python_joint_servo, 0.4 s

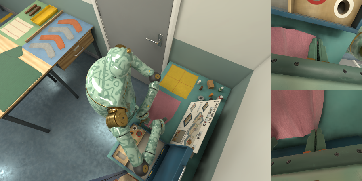R joints 47 58 -76 128 83 -98 43, 313 -227 34, 1 3 -100, 83 -55 -1, 2. L joints 68 -19 -108 91 93 -99 22, 207 -155 32, -1 -2 -100, -83 56 0, 2. Torso joints 352. Base. Camera 216 -474 1288, -5 44 -90, 100 -1 -6
right.servo_j([0.820, 1.011, -1.325, 2.237, 1.441, -1.703, 0.742])
right.gripper.move(0.002)
left.servo_j([1.186, -0.323, -1.883, 1.588, 1.627, -1.720, 0.379])
left.gripper.move(0.002)
torso.move(0.352)
base.move(0.000, 0.000, 0.000)

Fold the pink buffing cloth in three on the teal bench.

right.servo_j([0.866, 1.017, -1.306, 2.288, 1.498, -1.736, 0.783])
right.gripper.move(0.000)
left.servo_j([1.244, -0.280, -1.838, 1.677, 1.677, -1.735, 0.402])
left.gripper.move(0.000)
